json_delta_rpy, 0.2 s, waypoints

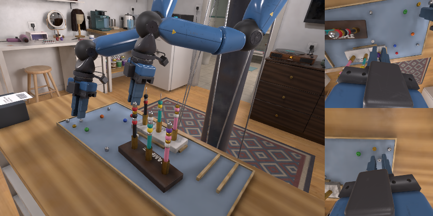R 591 -259 46, 29 6 -96, 20 -98 0, 19. L 503 -64 142, 16 -9 -98, -32 -95 4, 14. Base. Camera 892 354 404, -71 -55 -45, -64 77 7

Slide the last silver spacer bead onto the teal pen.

{"right": {"position": {"x": -0.1, "y": 0.2, "z": 0.2}, "rotation": {"roll": -0.1, "pitch": -0.1, "yaw": 0.0}}, "left": {"position": {"x": -14.7, "y": 41.3, "z": 23.7}, "rotation": {"roll": -0.5, "pitch": 0.6, "yaw": 0.0}, "grip": 0.12}, "base": {"forward": 0.0, "left": 0.1, "turn_left": 0.0}}
